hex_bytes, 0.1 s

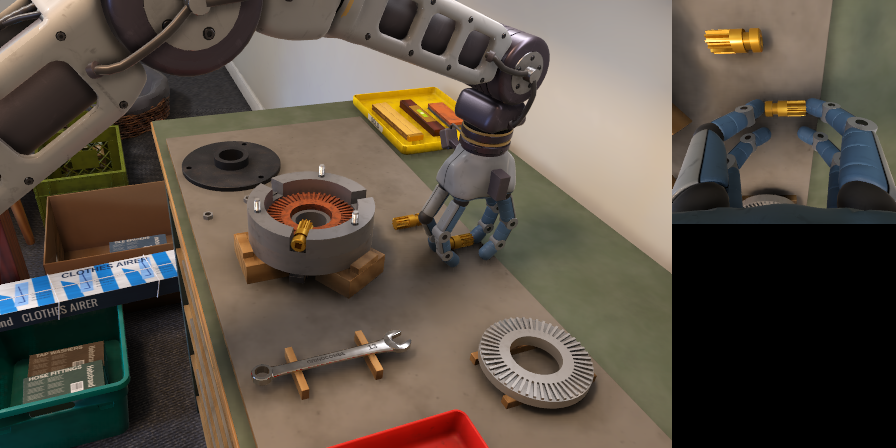R 190 456 633, 0 100 0, 93 0 35, 43, tips 19 -28 147, 18 31 146, -18 24 146, -18 -24 145. Base. Camera 483, 2 56 83, 100 -4 0

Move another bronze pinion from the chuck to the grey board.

80080080080080080084D8007E07FF80082A80C80082E80D8007DF80D800800800
